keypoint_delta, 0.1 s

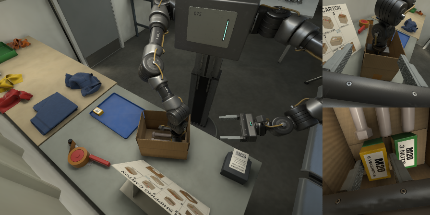R 49 875 440, 1 100 1, 10 -1 99, 51. L 236 620 380, -95 26 15, 16 0 99, 90. Base. Camera 941, -3 78 63, 100 4 0

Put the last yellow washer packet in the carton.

R497461502 L500500500 B500500500
